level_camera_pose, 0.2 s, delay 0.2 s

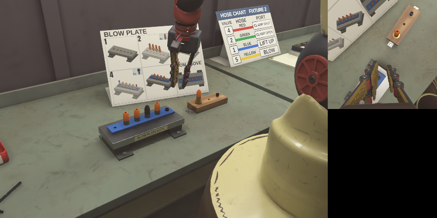R 53 370 861, -5 98 21, 94 12 -32, 20. Base. Camera 1392, 0 49 87, 100 0 0
R513593465495598521594512468020 B500500500

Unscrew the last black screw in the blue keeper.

R504593457500600501586500449020
